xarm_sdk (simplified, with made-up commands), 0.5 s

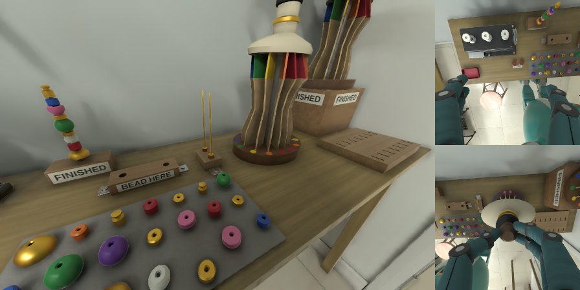R 513 -293 1135, 0 1 -100, 13 -99 -1, 21, tips 0 -20 145, 12 17 146, -12 19 146. L 340 322 1127, 1 -1 -100, 0 -100 1, 126, tips 0 75 145, 12 -74 147, -12 -74 147. Base. Head -19 27. Camera 187 -29 973, 84 -29 -45, -32 -95 0
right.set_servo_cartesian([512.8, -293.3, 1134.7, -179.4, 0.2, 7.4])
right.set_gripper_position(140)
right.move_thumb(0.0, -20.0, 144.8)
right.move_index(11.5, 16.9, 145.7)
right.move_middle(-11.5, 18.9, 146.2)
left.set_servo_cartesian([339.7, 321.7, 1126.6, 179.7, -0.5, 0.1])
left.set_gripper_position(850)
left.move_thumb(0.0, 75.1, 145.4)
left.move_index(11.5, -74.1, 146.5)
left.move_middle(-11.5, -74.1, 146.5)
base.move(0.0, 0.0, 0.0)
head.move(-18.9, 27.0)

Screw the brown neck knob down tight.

right.set_servo_cartesian([512.0, -294.0, 1135.6, -179.8, 0.3, -31.4])
right.set_gripper_position(28)
right.move_thumb(0.0, 10.4, 128.4)
right.move_index(11.5, -5.4, 134.9)
right.move_middle(-11.5, -7.3, 134.0)
left.set_servo_cartesian([339.3, 321.3, 1126.8, 179.7, -0.6, 0.1])
base.move(-0.1, -0.2, 0.0)
head.move(-18.8, 26.9)
